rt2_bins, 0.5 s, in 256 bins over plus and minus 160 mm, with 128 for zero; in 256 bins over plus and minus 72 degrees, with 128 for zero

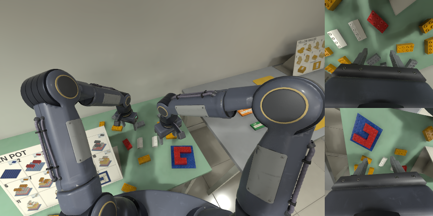R 387 18 179, 0 -1 -100, -65 76 0, 66. L 493 247 83, -1 -1 -100, 22 98 -1, 66. Base. Camera 52 9 759, 67 7 -74, 10 -99 0

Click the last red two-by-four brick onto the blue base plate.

0 143 229 83 128 128 128 102 166 225 133 128 127 114 101 128 128 128
